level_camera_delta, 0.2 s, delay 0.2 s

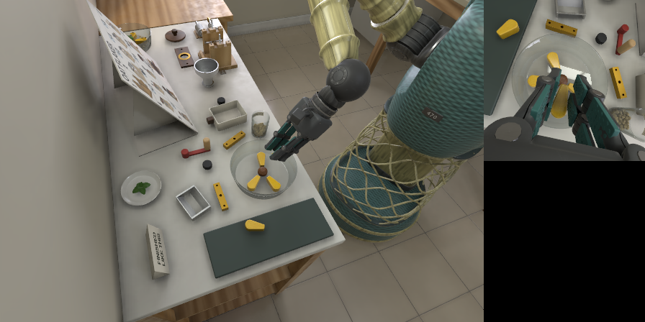R 111 539 407, -53 83 -18, -33 -1 94, 22. Base. Camera 1483, 2 82 57, 100 -3 0

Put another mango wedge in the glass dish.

R500545499499500501497 B500500500
